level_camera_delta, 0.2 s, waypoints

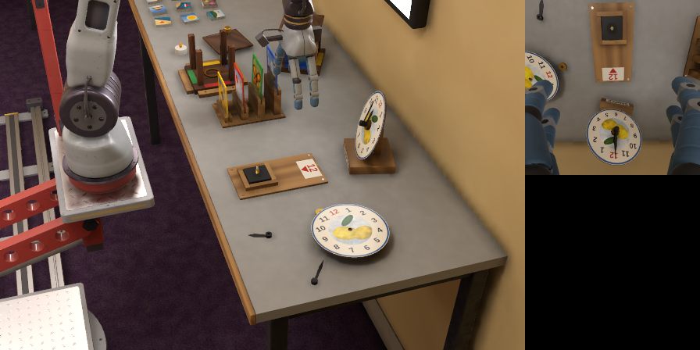R 80 877 1414, 0 100 0, -29 0 96, 126, tips 18 -74 147, 18 74 147, -18 74 147, -18 -74 147. Camera 1132, 1 63 78, 100 -1 0

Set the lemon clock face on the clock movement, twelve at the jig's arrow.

R500499497501504500500t500504500i500496500m500496500r500504500
